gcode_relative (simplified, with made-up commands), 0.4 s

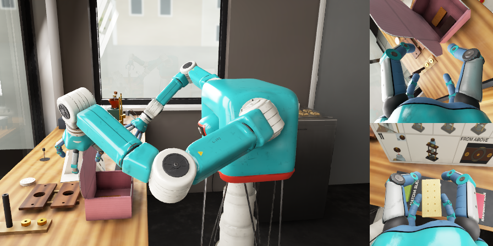R 459 -420 119, 67 14 -73, -35 -81 -48, 58, tips 0 -35 123, 35 0 123, 0 37 124, -37 0 124. L 550 187 257, 13 -56 -82, -99 2 -17, 83, tips 0 48 123, 48 0 123, 0 -48 123, -48 0 123. Base. Camera 354 1053 571, -12 -96 -24, -99 12 1

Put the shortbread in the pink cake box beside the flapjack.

T1 G91 G1 X9.8 Y110.9 Z11.5 A0.2 B0.0 C-4.3 S43.5
T1 M100 (middle) 0.0 -1.0 -0.2
T1 M100 (ring) 0.9 0.0 0.2
T2 G91 G1 X0.0 Y0.0 Z0.0 A0.0 B0.0 C0.0 S83.4
